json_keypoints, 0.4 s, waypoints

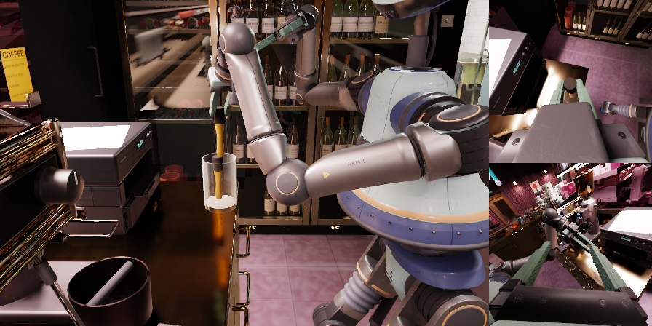R 337 -179 1330, 54 80 -25, 68 -60 -42, 80. L 467 -80 1170, 20 -65 -73, -95 -30 0, 24. Camera 419 807 1361, -1 -94 -35, -100 2 -1
{"right": {"points": [271.5, -275.3, 1360.4, 302.7, -149.4, 1351.4, 370.8, -209.1, 1308.9]}, "left": {"points": [442.3, -2.1, 1257.4, 445.9, -87.0, 1169.8, 487.6, -73.7, 1169.6]}}

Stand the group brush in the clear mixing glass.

{"right": {"points": [271.4, -275.4, 1360.4, 302.6, -149.5, 1351.4, 370.7, -209.2, 1309.0]}, "left": {"points": [442.8, -10.1, 1185.0, 456.5, -91.7, 1097.4, 477.0, -85.3, 1097.3]}}
